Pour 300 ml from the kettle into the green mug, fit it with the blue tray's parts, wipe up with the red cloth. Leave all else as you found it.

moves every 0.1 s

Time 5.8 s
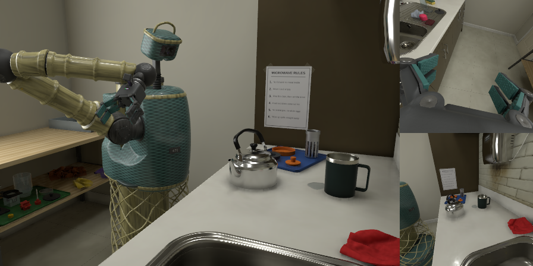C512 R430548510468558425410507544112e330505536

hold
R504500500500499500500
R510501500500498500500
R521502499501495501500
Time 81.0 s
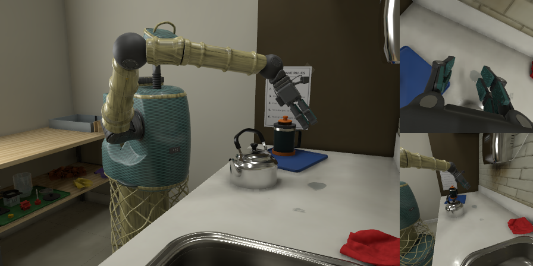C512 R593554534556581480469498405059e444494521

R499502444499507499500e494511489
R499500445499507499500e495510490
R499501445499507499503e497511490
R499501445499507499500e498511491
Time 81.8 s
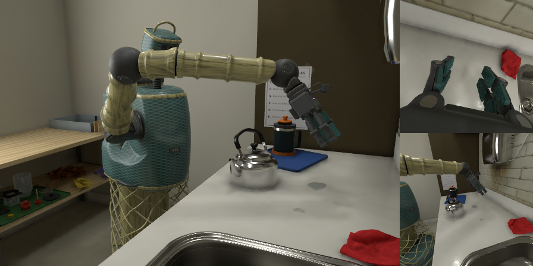C512 R593558483552579468449499414062e443505512

R499516447499506499500
R499518448499507499500e507520491
R499518448499507499500e508521491
R499519448499507499500e510521492
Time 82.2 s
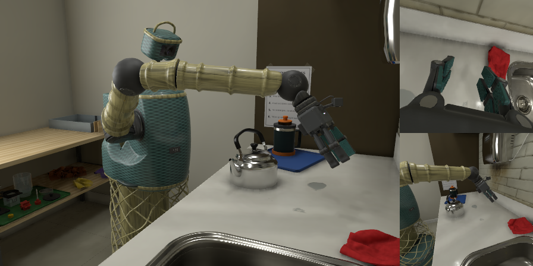C512 R593565459550578462441499419062e446514508

R499518448499507498500e512521493
R499518448499507498500e514522494
R499518448499506499500e516524495
R499518448499506499500e519526496
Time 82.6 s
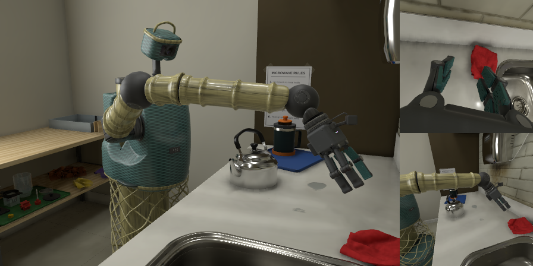C512 R592573436548577458434500425062e452524505

R500518449499507499500e521527499
R500516454499506499500e522526500
R500514461499505499500e521524501
R500509473498504499500e515518501
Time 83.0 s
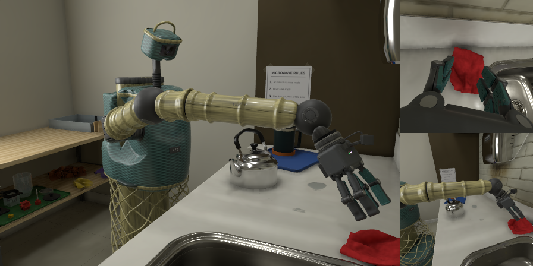C512 R592580417545576454428500431062e462536504

R500505484e510511501
R501502494499501499500
hold
hold
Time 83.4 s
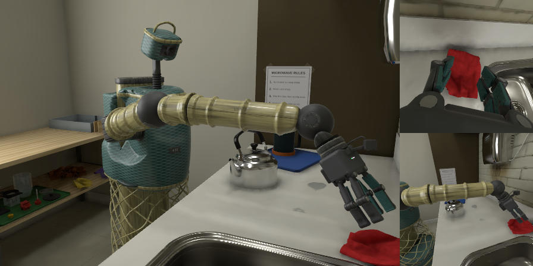C512 R592581414545575452427500432062e464539505

hold
R501503499
R503508497
R506517494
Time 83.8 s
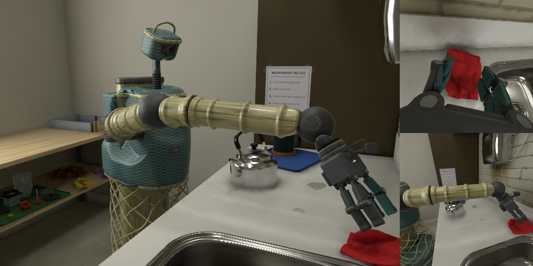C512 R593583413545575452427500432062e465540505

R507522492
R508526493
R507525494
R504521495
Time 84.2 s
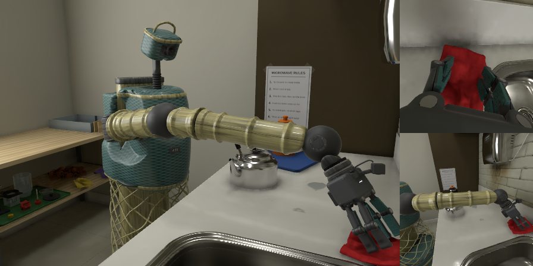C512 R596594410545575452427500432062e471548506

R502516498
R501510500
R501507500
R502507499500500501490
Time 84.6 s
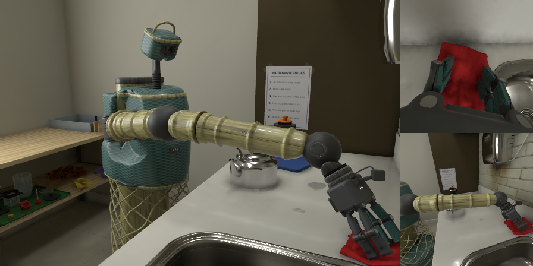C512 R596596409545575452427500432062e472551506

R501507500501500501490
R501507500501500500490
R500508499500500500490
R500508499500500500490
